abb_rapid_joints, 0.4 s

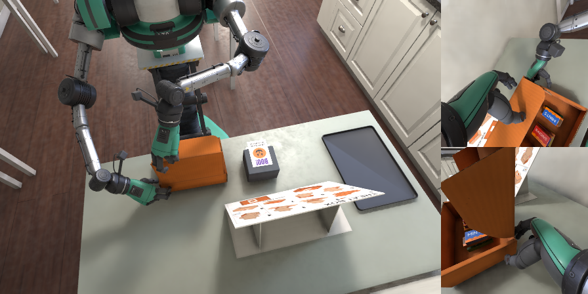R joints 55 28 -55 49 106 -64 -34, 559 -123 57, -38 42 -82, 73 68 1, 46, tips 15 16 124, 23 77 125, 6 78 125, -10 40 66, -21 39 60. L joints 81 15 -72 81 60 -76 31, 548 -56 246, -9 6 -99, -84 53 11, 66, tips 15 -7 124, 24 -87 125, 6 -88 125, -10 -40 66, -21 -39 60. Torso joints 318. Base. Camera 961 45 927, -51 8 -86, 21 98 -4
T_ROB_R: MoveAbsJ [55.2,28.3,-55.1,49.1,106.2,-64.2,-34.4], vmax, fine, tool0;
T_ROB_R: g_MoveTo 46.2;
T_ROB_R: Set_thumb [15.1,16.0,124.4];
T_ROB_R: Set_index [23.3,76.7,124.9];
T_ROB_R: Set_middle [6.2,77.6,125.2];
T_ROB_R: Set_ring [-9.9,40.5,66.2];
T_ROB_R: Set_little [-21.4,38.8,60.0];
T_ROB_L: MoveAbsJ [81.1,15.2,-72.1,81.0,60.1,-75.9,30.5], vmax, fine, tool0;
T_ROB_L: g_MoveTo 65.7;
T_ROB_L: Set_thumb [14.6,-6.5,124.2];
T_ROB_L: Set_index [23.8,-86.8,125.1];
T_ROB_L: Set_middle [5.9,-87.6,125.0];
T_ROB_L: Set_ring [-9.7,-40.1,65.9];
T_ROB_L: Set_little [-21.1,-39.1,59.6];
Set_torso [318.2];
Set_base [0.0,0.0,0.0];

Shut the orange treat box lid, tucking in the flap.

T_ROB_R: MoveAbsJ [55.3,28.3,-55.1,49.0,106.2,-64.2,-34.4], vmax, fine, tool0;
T_ROB_R: Set_thumb [15.2,16.0,124.4];
T_ROB_R: Set_index [23.3,76.7,125.9];
T_ROB_R: Set_ring [-10.0,40.5,65.6];
T_ROB_R: Set_little [-21.3,38.8,60.1];
T_ROB_L: MoveAbsJ [78.1,18.8,-75.5,89.8,58.1,-75.6,36.6], vmax, fine, tool0;
T_ROB_L: g_MoveTo 65.5;
T_ROB_L: Set_thumb [14.7,-6.7,124.2];
T_ROB_L: Set_index [23.8,-87.0,125.1];
T_ROB_L: Set_middle [5.9,-87.8,125.1];
T_ROB_L: Set_ring [-9.8,-40.2,65.4];
T_ROB_L: Set_little [-21.0,-38.6,59.9];
Set_base [0.0,-0.1,0.0];
